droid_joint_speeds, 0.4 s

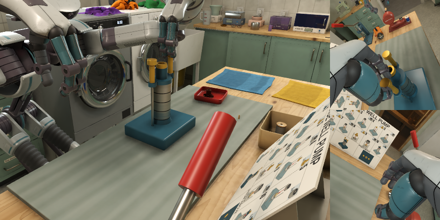R joints 152 79 -73 107 -98 100 -142, 628 -511 1199, 1 0 -100, 97 -25 0, 49, tips 21 23 153, 34 92 154, 9 93 155. L joints 136 20 -62 85 107 -85 -15, 711 -110 1178, 0 -1 -100, -7 100 -1, 17, tips 21 -40 153, 33 -78 154, 8 -77 154. Torso joints 272. Camera 988 -890 1374, -32 84 -44, 93 36 1

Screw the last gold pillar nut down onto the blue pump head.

[-0.01, -0.01, -0.01, -0.01, -0.01, -0.01, -0.01, 0.58, 0.000, 0.000, 0.000, 0.000, 0.000, 0.000, 0.000, 0.000, 0.000, -0.02, -0.08, -0.01, -0.25, -0.04, -0.05, -0.19, 0.99, -0.005, 0.043, 0.014, 0.005, -0.024, 0.008, 0.001, -0.018, 0.008, 0.000]
